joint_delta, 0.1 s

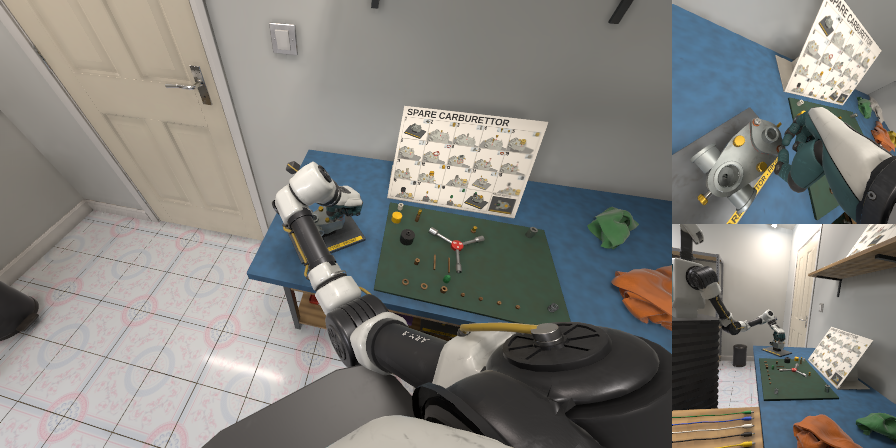R joints 31 -6 74 -41 -93 69, 541 -285 101, 0 0 -100, 29 -96 0, 0, tips 17 36 106, 19 56 107, 6 43 71, -10 40 64, -21 39 58. Torso joints 395. Base. Head -26 49. Camera 67 -37 694, 58 -28 -76, -43 -90 0

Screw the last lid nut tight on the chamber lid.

R600498325495372799500t501504499i500496497m500500497r500500497l501500498 B500500500 E501500
